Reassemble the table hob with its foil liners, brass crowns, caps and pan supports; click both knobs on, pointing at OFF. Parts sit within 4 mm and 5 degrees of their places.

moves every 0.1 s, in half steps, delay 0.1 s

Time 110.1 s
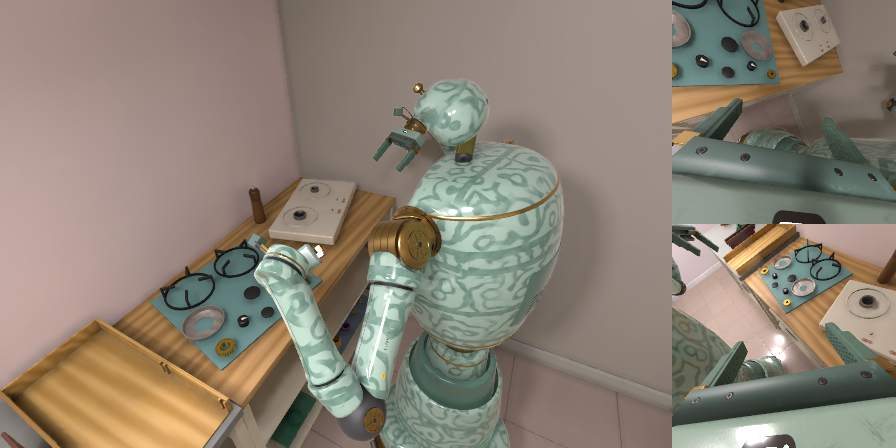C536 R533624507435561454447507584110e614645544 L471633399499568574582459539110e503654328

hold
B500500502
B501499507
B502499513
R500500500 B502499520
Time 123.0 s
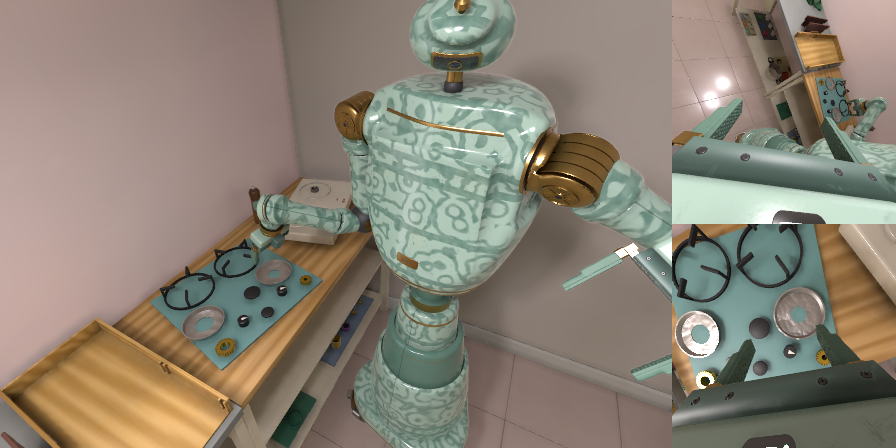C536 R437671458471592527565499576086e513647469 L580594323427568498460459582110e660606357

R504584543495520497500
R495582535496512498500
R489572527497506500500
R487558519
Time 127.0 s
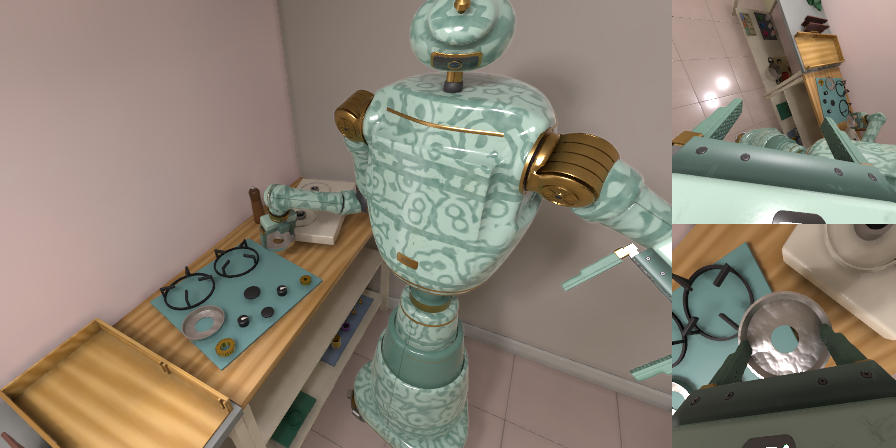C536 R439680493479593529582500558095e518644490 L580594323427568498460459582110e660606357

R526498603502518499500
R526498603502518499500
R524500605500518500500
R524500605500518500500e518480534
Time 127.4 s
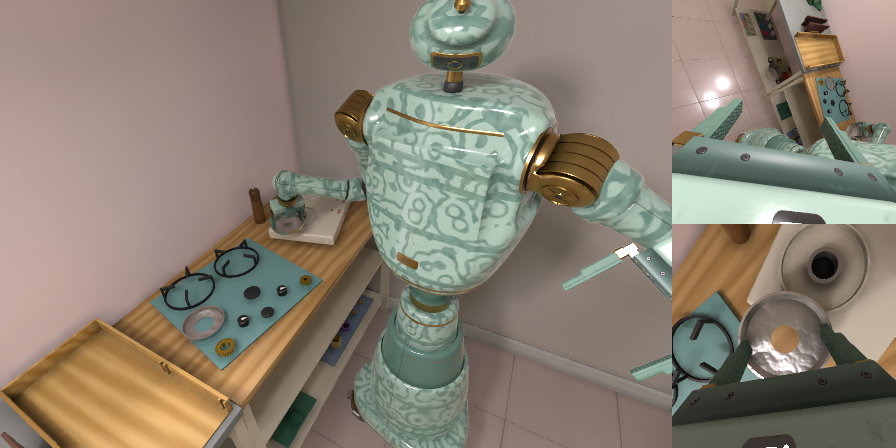C536 R444680516484593532589500546095e524640500 L580594323427568498460459582110e660606357

R526500603500518500500
R525498602501518502500
R523498603503518500500
R524500605502518499500
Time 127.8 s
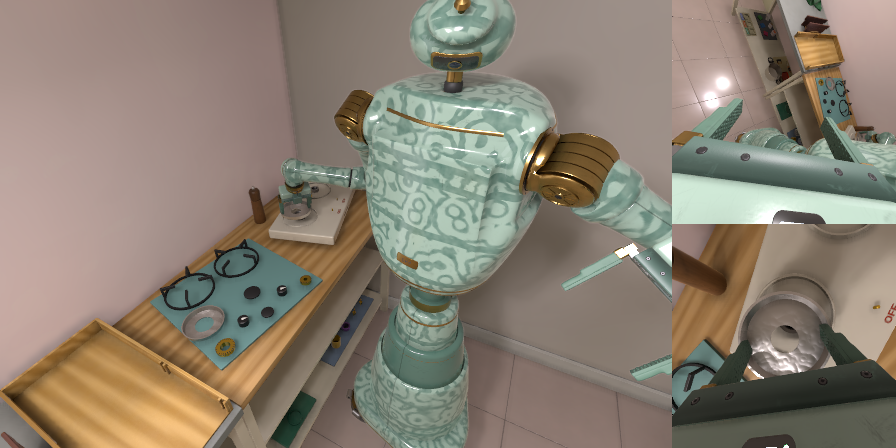C536 R450680539488593534594500533095e527635509 L580594323427568498460459582110e660606357

R526500603500518500500e497480531
R525498602500520500500e493482526
R526498603500520500500e489478530
R523498603501518502500e486476533
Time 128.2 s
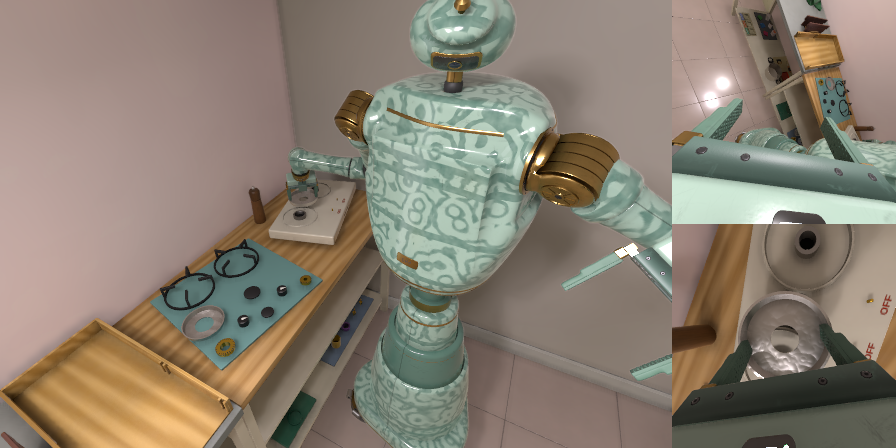C536 R455680562494594535598500519095e526630516 L580594323426568498460459582110e660606357

R523500603503516500500e481476534
R525502599502516499500e476476533
R522504593502516499500
R517510577500512500500
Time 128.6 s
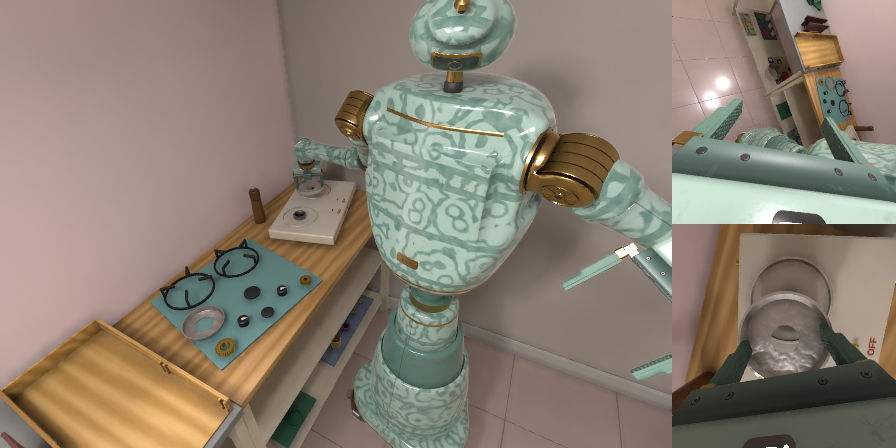C536 R460680584498594535600500506095e522624524 L580594323427568498460459582110e660606357

R516516560500508500500
R511516538
R505512522503500500500
R502506509
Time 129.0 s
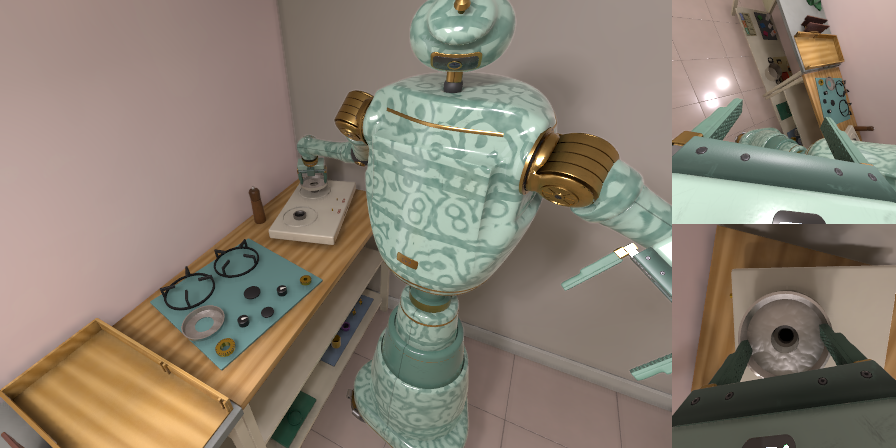C536 R463683596500594535600500501095e516620528 L580594323427568498460459582110e660606357

hold
hold
hold
hold
R499510496
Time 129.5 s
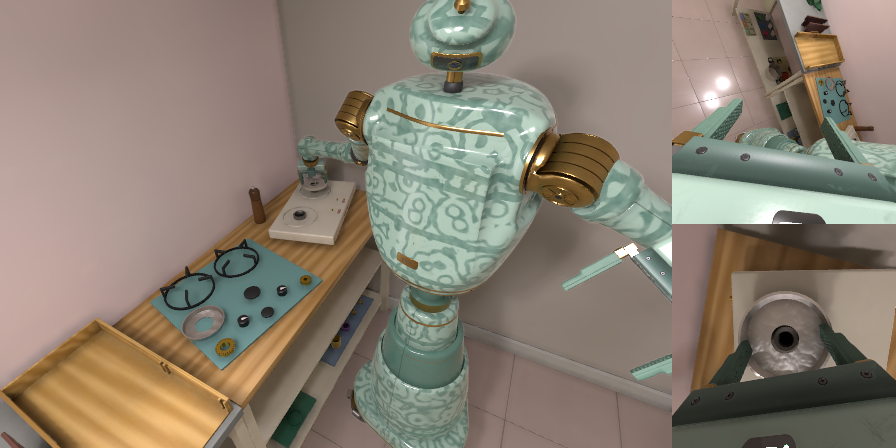C536 R463684597500593536600500501095e516620529 L580594323427568498460459582110e660606357

R498518494
R499520496
R499516498
R500514500
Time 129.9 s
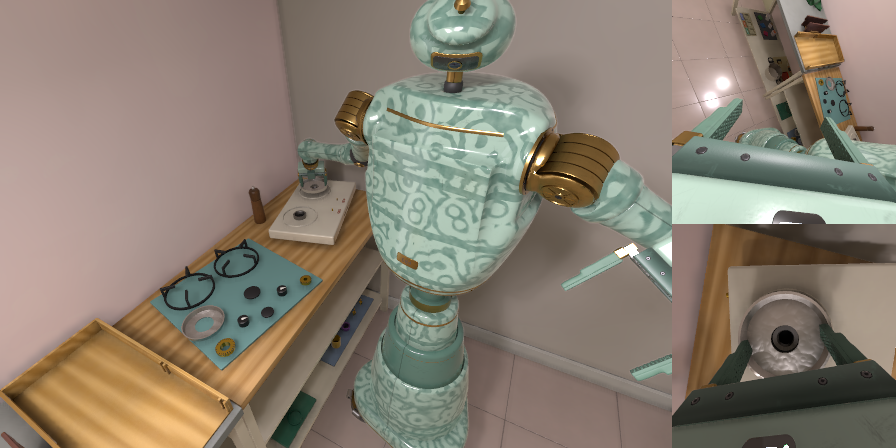C536 R463687596500593536600500501095e515621528 L580594323427568498460459582110e660606357

R500510500
R500506500
hold
hold
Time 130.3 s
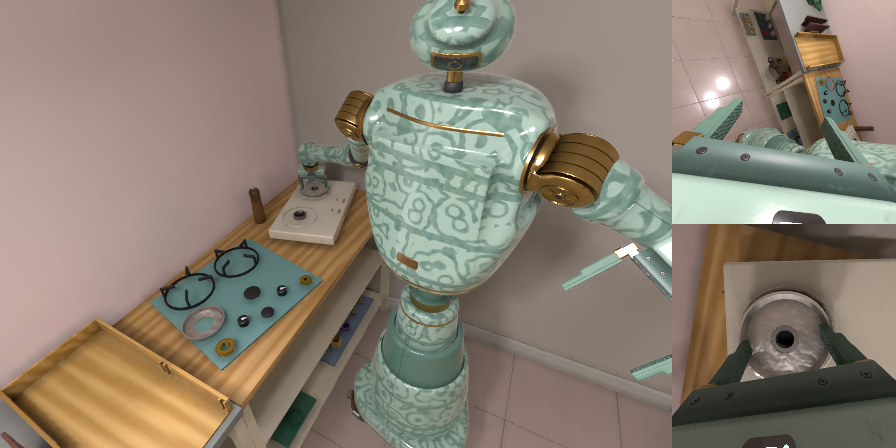C536 R463689596500593536600500502095e514621528 L580594323427568498460459582110e660606357

hold
R500504500
R500510500
R500510500
R500508500
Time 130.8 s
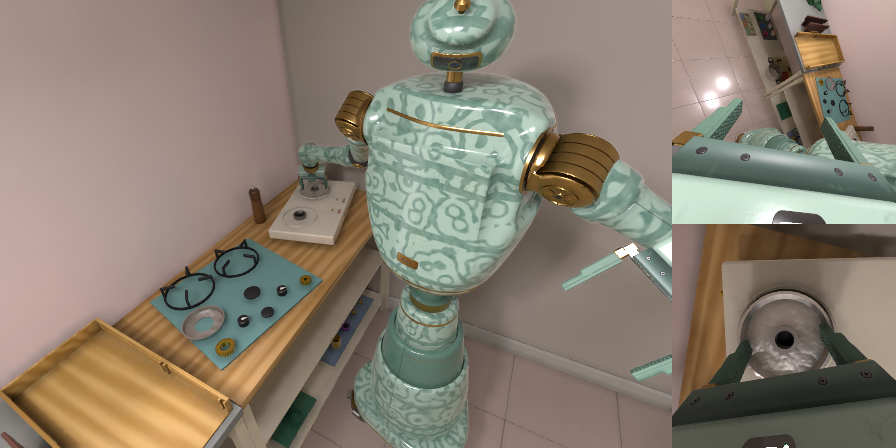C536 R463691596500593536600500501095e514621527 L580594323427568498460459582110e660606357

hold
hold
hold
R500502500500500500490
